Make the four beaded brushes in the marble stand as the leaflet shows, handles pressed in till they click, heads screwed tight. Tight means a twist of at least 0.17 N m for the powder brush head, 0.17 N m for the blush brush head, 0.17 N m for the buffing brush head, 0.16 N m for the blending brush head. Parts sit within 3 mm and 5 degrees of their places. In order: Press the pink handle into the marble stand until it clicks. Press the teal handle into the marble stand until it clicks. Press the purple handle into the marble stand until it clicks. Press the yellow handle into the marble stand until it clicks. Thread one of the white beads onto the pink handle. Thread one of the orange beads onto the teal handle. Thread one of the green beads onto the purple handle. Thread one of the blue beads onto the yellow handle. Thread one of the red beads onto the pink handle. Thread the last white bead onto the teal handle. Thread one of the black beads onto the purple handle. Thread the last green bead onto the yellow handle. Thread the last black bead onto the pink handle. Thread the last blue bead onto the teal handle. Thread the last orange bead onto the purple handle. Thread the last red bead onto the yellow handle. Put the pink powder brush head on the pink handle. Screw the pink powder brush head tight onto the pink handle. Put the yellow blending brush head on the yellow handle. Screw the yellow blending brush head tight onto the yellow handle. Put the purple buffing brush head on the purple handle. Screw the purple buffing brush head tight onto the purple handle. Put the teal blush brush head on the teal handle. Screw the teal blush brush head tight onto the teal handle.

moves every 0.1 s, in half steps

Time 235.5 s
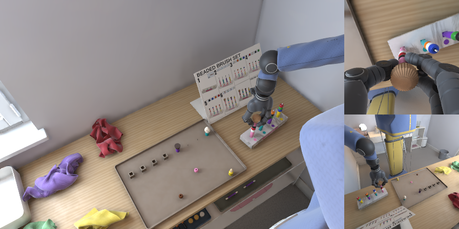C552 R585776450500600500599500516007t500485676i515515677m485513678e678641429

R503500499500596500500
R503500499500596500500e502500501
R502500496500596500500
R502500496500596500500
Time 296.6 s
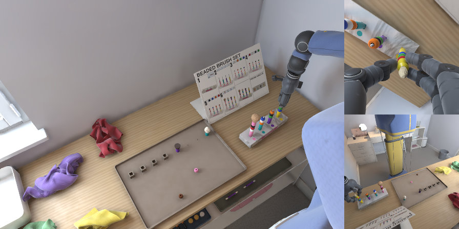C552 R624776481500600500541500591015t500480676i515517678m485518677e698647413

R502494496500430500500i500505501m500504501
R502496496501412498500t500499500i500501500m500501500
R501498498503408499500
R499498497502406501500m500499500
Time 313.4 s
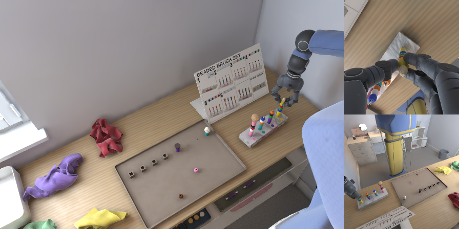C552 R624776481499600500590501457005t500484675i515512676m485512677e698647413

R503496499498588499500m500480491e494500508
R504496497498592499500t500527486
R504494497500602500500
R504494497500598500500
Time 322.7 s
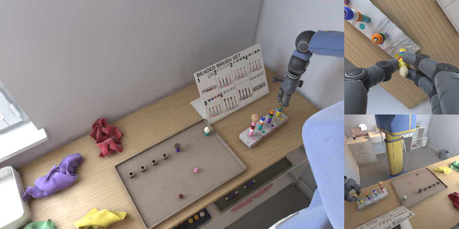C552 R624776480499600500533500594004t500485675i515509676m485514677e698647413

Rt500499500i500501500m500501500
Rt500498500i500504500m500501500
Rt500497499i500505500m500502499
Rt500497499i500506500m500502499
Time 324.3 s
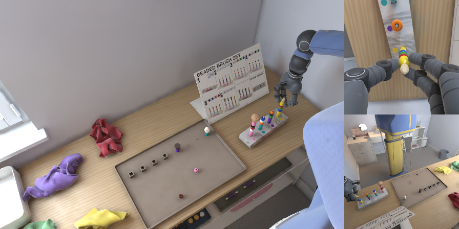C552 R625776480500600500463500593010t500484677i515521678m485513679e699647413

Rt500502499i500499500m500499499
R499496497t500511496i500493498m500493497
Rt500517493i500488496m500489495
R499496497500518500500t500517493i500489496m500488495
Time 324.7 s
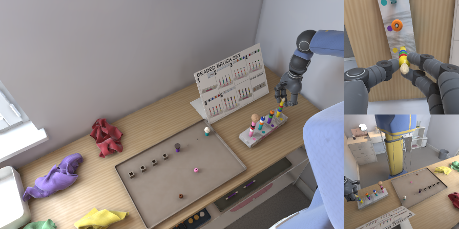C552 R625776480500600500464500593005t500486676i515518677m485508677e699647413

R496494498500556500500t500519491i500488495m500487494
R496494498500584500500t500521489i500485494m500488494
R498494499500588500500t500524488i500482493m500489495
R499494502502578501500t500526486i500480492m500490495
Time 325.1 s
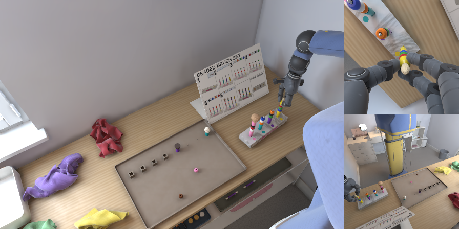C552 R625776480500600500520500598000t500487676i515517677m485503675e699647413

R499494502502558501500t500529484i500478491m500488494
R502494501500538500500i500478490
R504494502500520500500i500479491m500491496
R503494504t500528484m500493496
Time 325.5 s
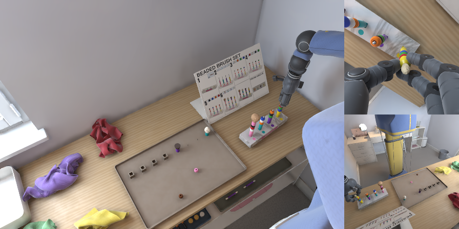C552 R624776480499600500541501591000t500488676i515517677m485500674e699647413

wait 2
Rt500520490i500485494m500495498
Rt500506498i500495499m500499500
Rt500499500i500501500m500501500
Rt500498500i500503500m500502500
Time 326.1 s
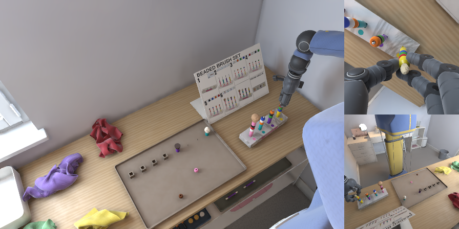C552 R624776480499600500541500591001t500486677i515517677m485500674e699647413

Rt500498499i500505500m500504500
Rt500498499i500505500m500508501
Rt500495499i500505500m500519503
Rt500495499i500502500m500522504
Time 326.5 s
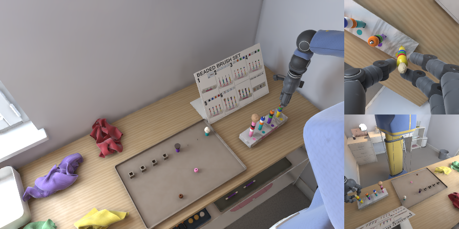C552 R625776481499600500542500591017t500479676i515524677m485513675e699647413

Rt500496500i500498501m500518504
Rt500499501m500506502
Rm500499501
Rm500497500
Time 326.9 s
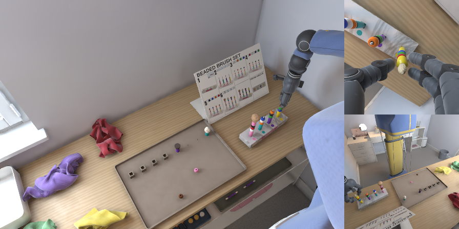C552 R625776481499600500542500591022t500477677i515522678m485522678e699647413

hold
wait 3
R499494497t500498500i500502500m500502500
R500492496
R500490496t500498500
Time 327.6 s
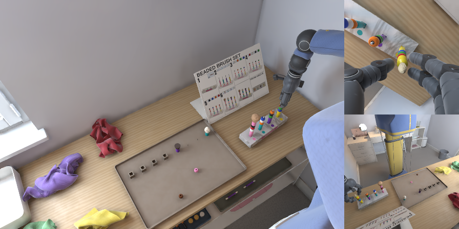C552 R625775480500600500542500591025t500476677i515523678m485523678e699647412

R499484497
R499470497t500496500i500504500m500504500
R499444497t500495500i500505500m500505500
R491428496500498500500
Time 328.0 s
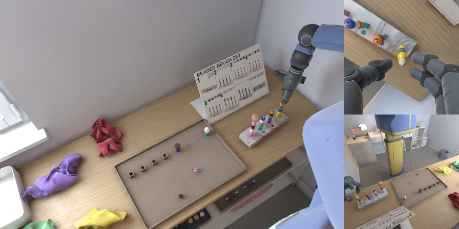C552 R625769481499600500542500591031t500472677i515526678m485526678e700645411

R458448495500488500500
R423480494500478500500m500501500e463528535
R398504495499470497500
R384512497501466498500
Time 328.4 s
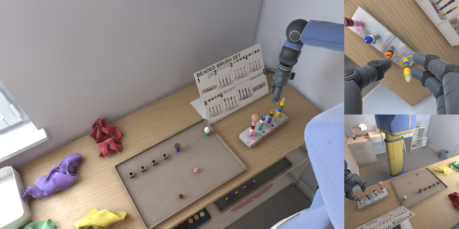C552 R607763480499600500525500597035t500470677i515528678m485528678e694649417

R383518494500468500500
R391516491500470500500
R392514490500468500500
R393514490500468500500
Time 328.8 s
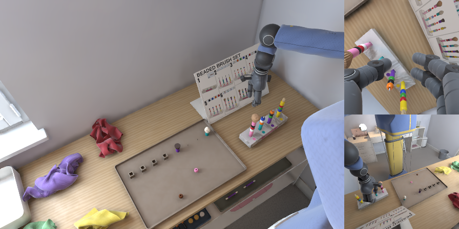C552 R584768479499600500502500600035t500470677i515528678m485528678e678660427

R392516490502468501500e420536541
R392518485503468499500e419530539
R393518477501468498500e416514539
R396518472500468500500e415492541
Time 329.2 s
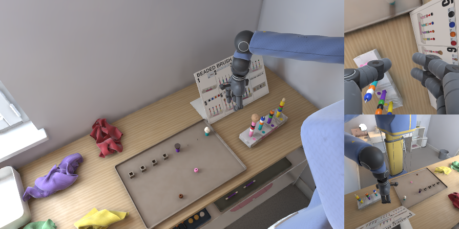C552 R560773476500600500477500597035t500470677i515528678m485528678e660666436

R396514467502468501500e416478539
R399514460502468501500e415472537
R401516452500468500500e410472534
R405516449500468500500e414490527
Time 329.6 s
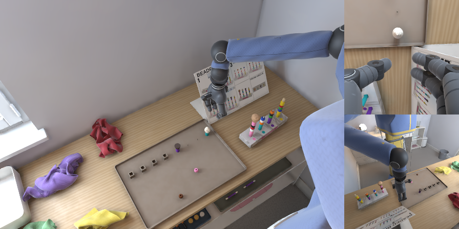C552 R538777467500600500454500589035t500470677i515528678m485528678e640660445

R409516445500468500500e422510518
R410516438499468502500e422520513
R411518437499470502500e421512513
R411518437502470501500e409498514
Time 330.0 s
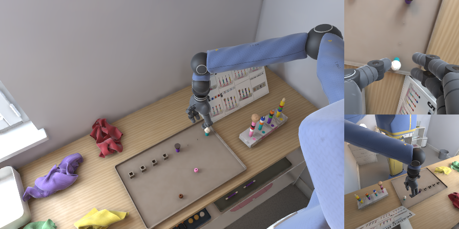C552 R518781455500600500435500576035t500470677i515528678m485528678e622662448

R409514436502468501500e408496511
R409514436500468500500e409510505
R414516438500470500500e413518500
R422516445499474502500e419518496
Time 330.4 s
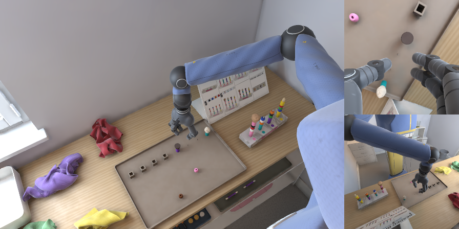C552 R498785442500600500419500558035t500470677i515528678m485528678e602662450

R444522459499480502500
R466524474502488501500
R486516487502494501500
R496502494
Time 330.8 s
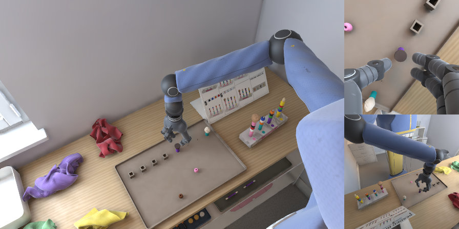C552 R492790438500600501414500551035t500470677i515528678m485528678e592666449

hold
hold
R501526494
R502556492t500505500i500495500m500495500
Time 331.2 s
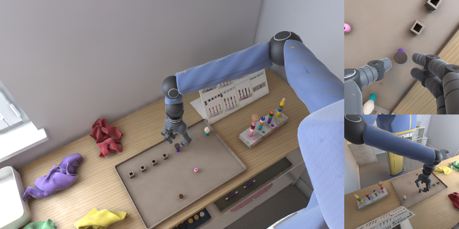C552 R492794437500600501414500551035t500470677i515528678m485528678e592667448

R503566493t500503499i500497499m500498499
R502558496t500506499i500495499m500495499
R504546497t500501500i500499500m500499500
R502534496t500503500i500498500m500497500
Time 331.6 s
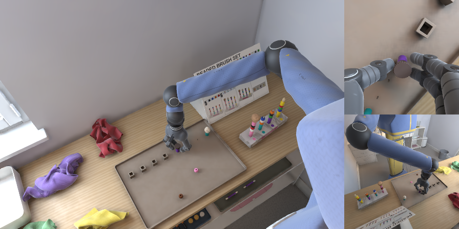C552 R493806437500600500414500551026t500475676i515524678m485524678e591675447

R500516496t500501500
Rt500502500m500499500
Rt500500501
Rt500503500i500497500m500497500
Rt500505500i500496500m500496500
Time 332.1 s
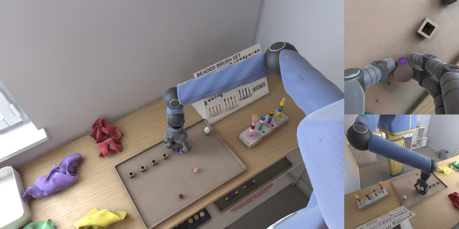C552 R493808436500600501414499551022t500477677i515522678m485522678e591676446

Rt500505500i500496500m500496500
Rt500505500i500496500m500496500
Rt500505500i500496500m500496500
Rt500501500i500496500m500496500
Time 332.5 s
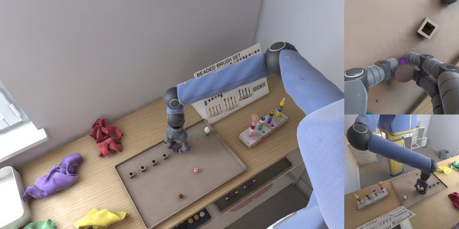C552 R493808436500600501414499551012t500483677i515517678m485517678e591676446

Rt500499500i500496500m500496500
Ri500496500m500501500
Ri500495500m500501500
Ri500495500
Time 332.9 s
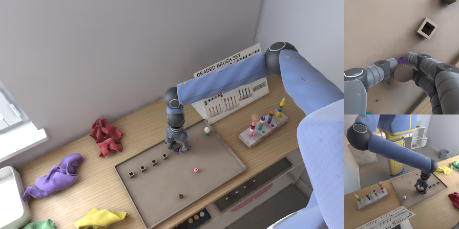C552 R493808437500600501414499551011t500481677i515513678m485516678e591676446

Rt500504498i500499499m500497499
Rt500506498i500499499m500496499
R501496498
R501484498t500504499i500497499
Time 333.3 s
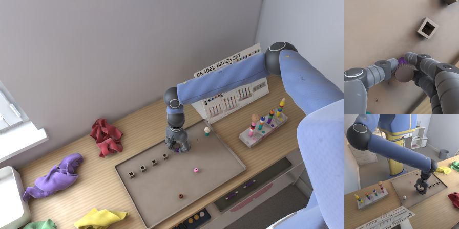C552 R493808437500600501414499551009t500483676i515513678m485515678e591676446

R499470497t500504499i500496498m500496499
R499458497t500505498
R502454496e502476510
R501454498
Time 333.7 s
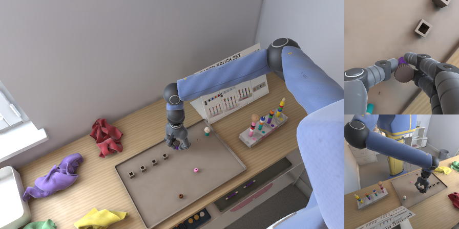C552 R493800437499600501414499551008t500483676i515513678m485515678e592672448

R499462497i500496498
R498474499
Ri500496499
hold
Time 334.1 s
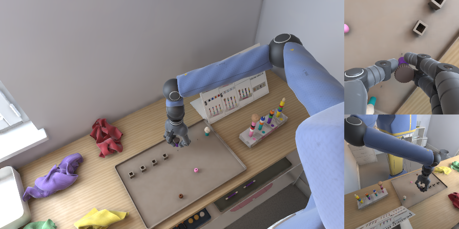C552 R493795437500600501414499551008t500484676i515513678m485515678e593670448

hold
hold
R520492510500486500500
R540486524500472500500
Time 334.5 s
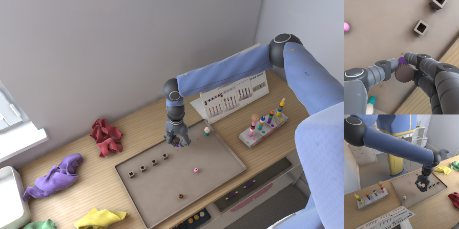C552 R494795438500600501412500548008t500484676i515513678m485515678e594669449

R550482531499466502500
R549482533497464501500t500506498i500495498m500495498
R549482533498464499500i500494498m500494498e545474504
R549482533500464500500t500507498e547474503
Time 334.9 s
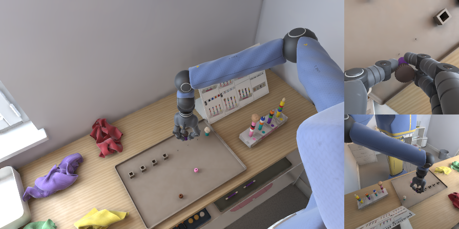C552 R505792445499600499403499523008t500484676i515513678m485515678e605664450

R550482531500462500500e548478501
R550482531500462500500e547480500
R549482533500464500500e545480500
R550484533500466500500e546482498
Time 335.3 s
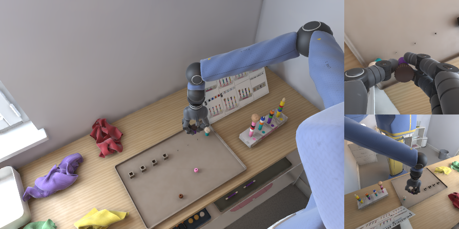C552 R516789452499600499400499494007t500484677i515513678m485514678e616659450

R549482533500464500500e544480497
R550482531500464500500e542484496
R550484529500464500500e545484495
R551482527500464500500e540482495
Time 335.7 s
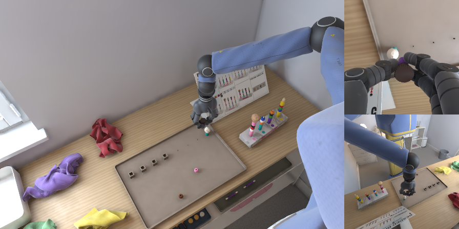C552 R527786460499600498406498467007t500484677i515513678m485514678e626654449

R552482525500464500500
R551482523500464500500
R552482521500464500500
R553482519500464500500
